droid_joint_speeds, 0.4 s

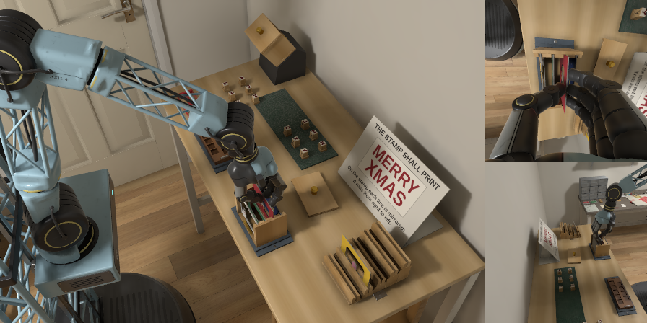R joints -18 5 -29 121 10 45 -29, 590 -71 136, 19 4 -98, 96 20 19, 0, tips 0 -12 175, 30 10 178, 0 10 177, -30 9 178. Torso joints 405. Base. Camera 436 -848 1163, 9 66 -75, 97 -22 -7

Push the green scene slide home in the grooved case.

[0.01, 0.03, 0.01, 0.03, 0.03, -0.05, -0.03, 0.99, 0.000, -0.015, 0.005, 0.000, 0.008, 0.003, 0.000, 0.006, 0.002, 0.000, 0.008, 0.003, 0.000, 0.000, 0.000, 0.000]
